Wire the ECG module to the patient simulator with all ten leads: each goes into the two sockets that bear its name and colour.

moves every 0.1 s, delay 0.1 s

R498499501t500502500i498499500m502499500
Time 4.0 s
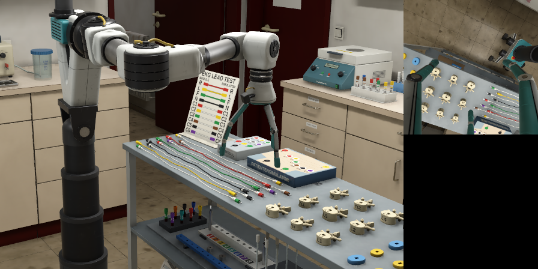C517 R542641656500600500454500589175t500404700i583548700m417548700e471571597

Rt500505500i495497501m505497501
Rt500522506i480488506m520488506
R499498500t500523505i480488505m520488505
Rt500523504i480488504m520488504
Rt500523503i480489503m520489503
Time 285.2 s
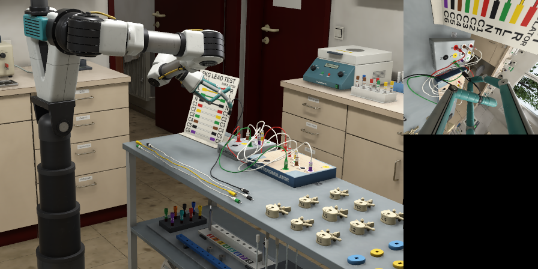C517 R532651822584553510552415511033t500553654i507504698m493503698e506582736

R508536496e498519496
R500538500e494522503
R498538501e493522505
R498535500e493521504
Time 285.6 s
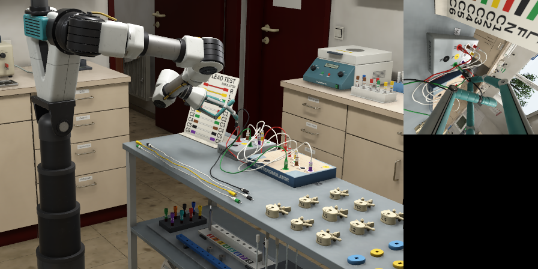C517 R534662821586549513547413513033t500553654i507504698m493503698e506587736

R498529500e494517503
R498519500
R498510500
hold
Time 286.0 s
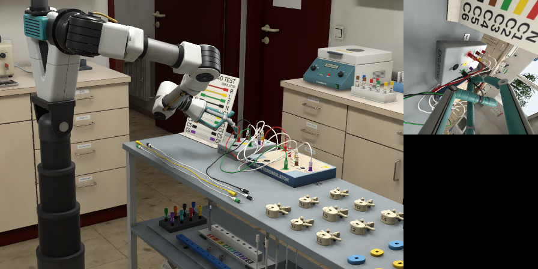C517 R534672821586549513547413513033t500553654i507504698m493503698e503594738

hold
hold
R498503500498500498500
R497507501496500497500
R497508501496500497500
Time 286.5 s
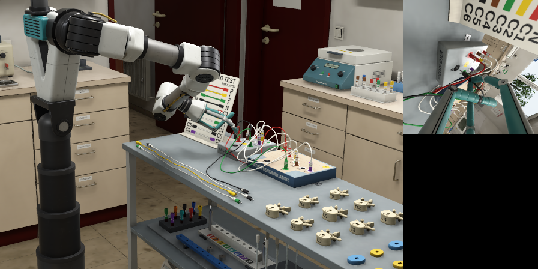C517 R534673821587548513547413514033t500553654i507504698m493503698e502595739

R497506501
R498505500
R499504499499500501500
R499503500499500505500
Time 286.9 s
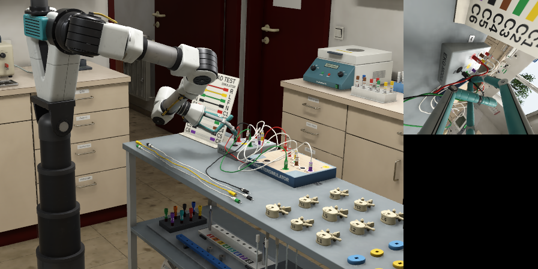C517 R534676821588547511545412516033t500553654i507504698m493503698e501597740

R500501500499500509500
R500499500499500512500
R500498500498500513500e509486490
R499499501499500510500
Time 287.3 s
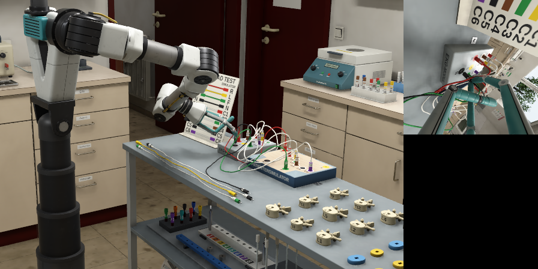C517 R534677821582556511554418517034t500553654i506506698m493505698e503594737

R499500501
hold
hold
R497504500
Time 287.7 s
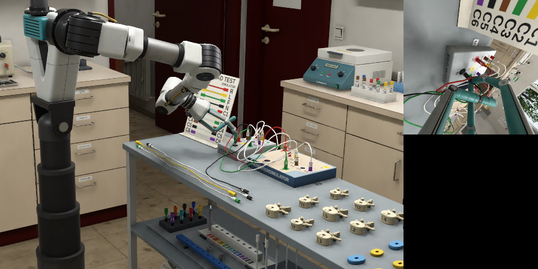C517 R534677821578561510559421518035t500553654i506506698m492505698e504592736

R497507499499500500500
R496511499
R496513499
R495514500
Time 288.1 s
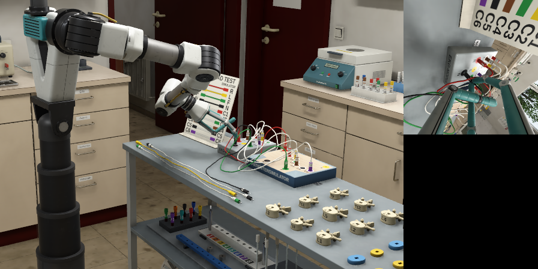C517 R533679821579561510559421518038t500553654i506510698m492508698e503594737

R496515499
R496516499i493491497m509492497
R497517498i494489497m507491497
R497516498i495491498m507492498
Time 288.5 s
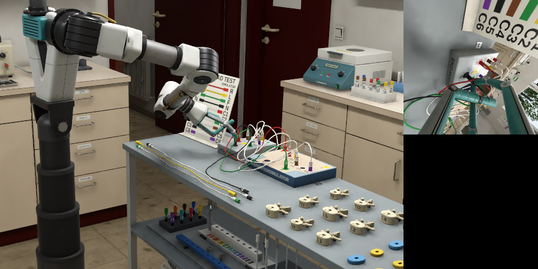C517 R532681821579560510558421518042t500553654i505513698m491512699e502596738

R498513499
R498511498
R499509498
R501504499e502496498
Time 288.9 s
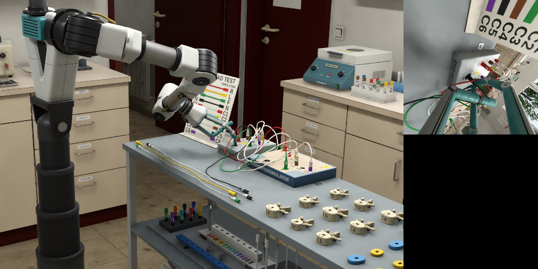C517 R531682821580560510558420518046t500553654i505516698m491515699e502597738

R503498499
R505493500
R506491500
R504492500i495495498m507496498
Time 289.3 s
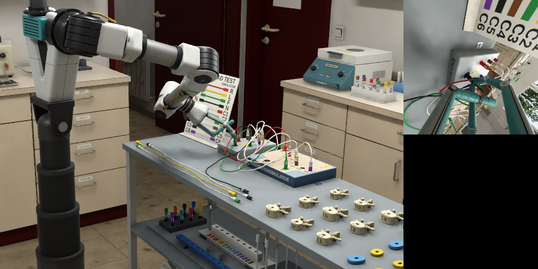C517 R533680821579561510559421519036t500553654i506508698m492507699e503595737

Ri494500499m506500499
Ri494501499m504502500
Ri495500499m503501500
Ri495498498m504500499
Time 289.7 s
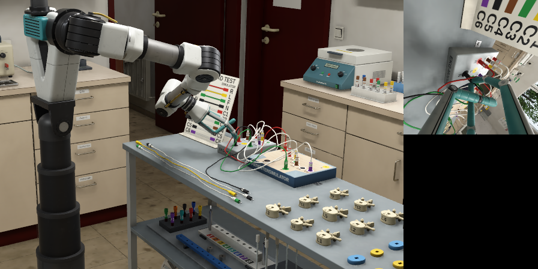C517 R533679821578562510559422519035t500553654i506506698m492505699e503594737

R500498500i505503500m497502500
Ri506505500m496504500
Ri506506499m494505500
Ri504503500m498502500
Ri501499501m500499500
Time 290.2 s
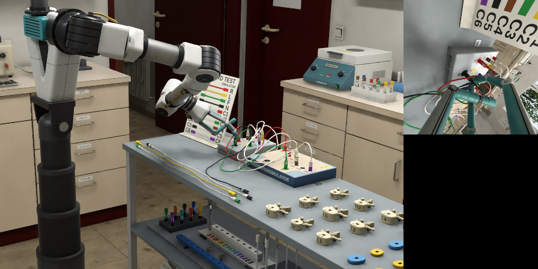C517 R534679821578561510559422519043t500553654i512510697m488509699e503594736

Ri499497502
Rm501498501
Ri499498501
hold
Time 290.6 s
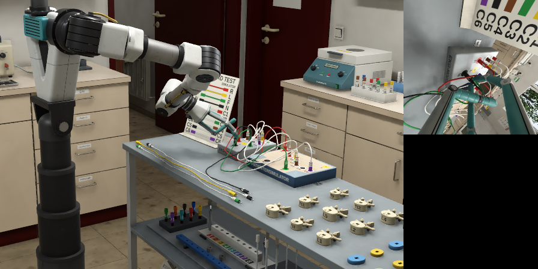C517 R534679821578561510559422519040t500553654i511507699m489507700e503594737

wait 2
R495485499500499501500
R491469498500497502500e509480492
R487450496499495503500e514467486
R485442492497493505500e516461480
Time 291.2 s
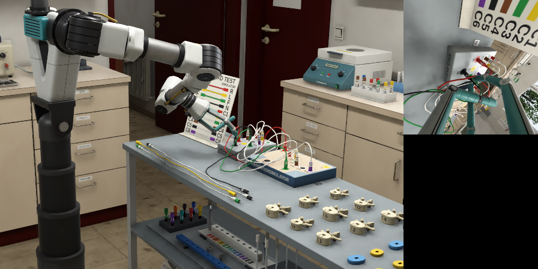C517 R532673821577563512560422520040t500553654i511507699m489507700e506588734

R488449481493487509500e519460465
R493464471488482513500e520460450
R499480462485478515500e518463441
R502490460484476516500
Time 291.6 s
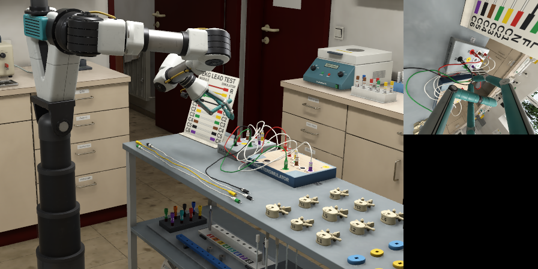C517 R528658814567572517563432538040t500553654i511507699m489507700e513574719

R503495460484476516500
R503496461483476516500
R503496462483476516500
R504497463483476516500e499476463
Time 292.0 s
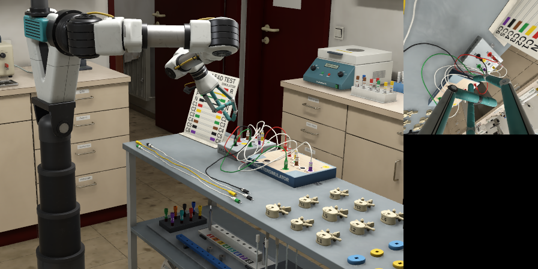C517 R528657799546587518558455567040t500553654i511507699m489507700e515565700

R504497463484476516500
R504497463483476516500
R503498463483476516500
R503499464482476515500
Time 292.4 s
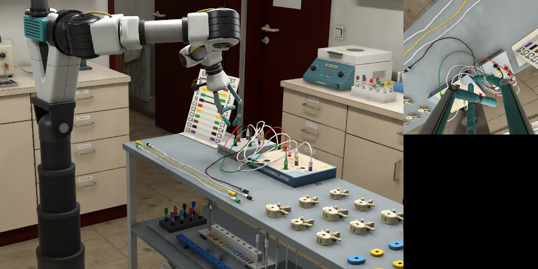C517 R529657785524597510541480589040t500553654i511507699m489507700e514558690

R502502463481475513500
R502505463480475510500e500494504
R501510462479475507500e501497510
R500512462478475504500e501498513
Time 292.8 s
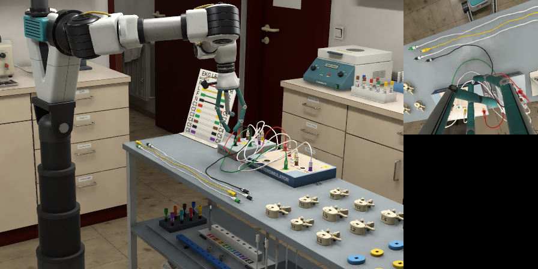C517 R529659771509599493513506599040t500553654i511507699m489507700e514556691

R499516463478475501500e501501515
R498518463478475498500e501504514
R498520463478475496500e502515510
R497521463478474496500e502521508
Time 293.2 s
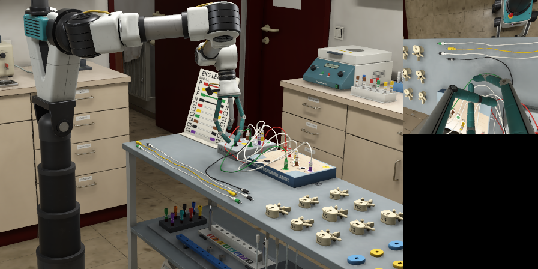C517 R530665756513594470483532593040t500553654i511507699m489507700e515557695

R497524462478475496500e503530501
R498526463479476495500e503530503
R500531467484481496500e501528502
R503536472488486497500e500531499
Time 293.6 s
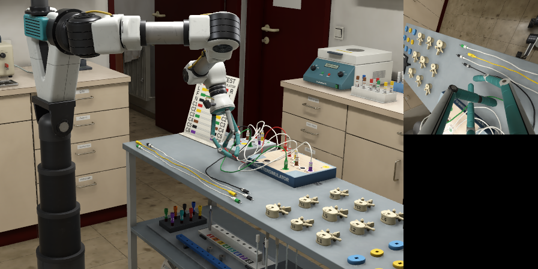C517 R530671743527585455462553576040t500553654i511507699m489507700e515564696

R505534480e499531494
R505529487e498528492
R503517493e499515495
R500509497e499509496
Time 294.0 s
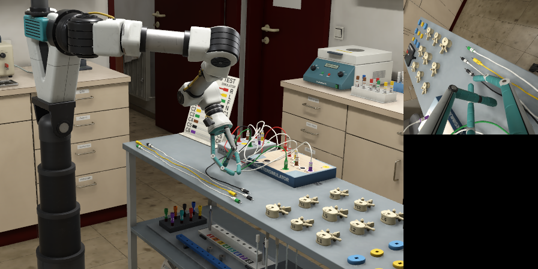C517 R533684734535579450455561564040t500553654i511507699m489507700e515576695

R499503499e500502498
Re500500499
hold
hold
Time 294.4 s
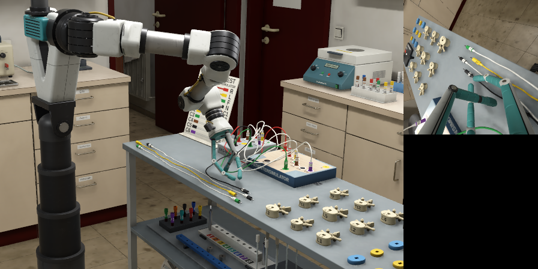C517 R533686734535579450455561565040t500553654i511507699m489507700e515576695

hold
R500502497500499500500e499506494
R503506494e498512489
R505511490e497517485
R506513489500499499500
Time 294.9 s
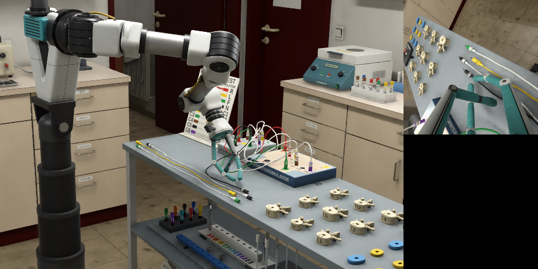C517 R534688733536579450454561564040t500553654i511507699m489507700e514579693

R505512490
R504510493
R502509496500499500500
R501508497
